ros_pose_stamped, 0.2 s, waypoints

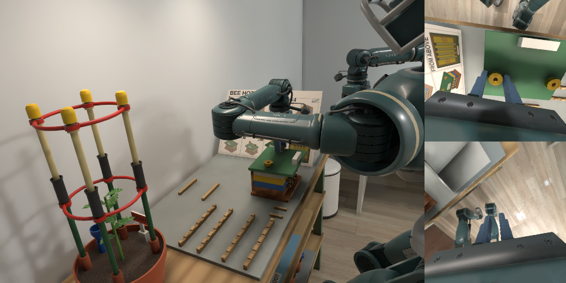R 328 -228 193, 0 1 -100, 3 -100 -1, 18. L 419 77 140, -1 0 -100, -30 95 0, 35. Base. Camera -236 798 566, 77 -51 -37, -58 -80 -11
right_pose: {position: {x: 0.3285, y: -0.2281, z: 0.1932}, orientation: {x: -1.000, y: -0.014, z: 0.002, w: 0.005}}
right_gripper: {position: 0.0175}
left_pose: {position: {x: 0.4185, y: 0.0772, z: 0.1396}, orientation: {x: 0.151, y: -0.988, z: 0.000, w: 0.003}}
left_gripper: {position: 0.0353}
base: {forward: 0.0000, left: 0.0000, turn_left: 0.000}

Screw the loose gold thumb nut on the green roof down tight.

right_pose: {position: {x: 0.3285, y: -0.2281, z: 0.1938}, orientation: {x: -1.000, y: -0.014, z: 0.002, w: 0.005}}
left_pose: {position: {x: 0.4183, y: 0.0771, z: 0.1404}, orientation: {x: 0.394, y: -0.919, z: -0.002, w: 0.000}}
base: {forward: 0.0000, left: -0.0001, turn_left: 0.000}
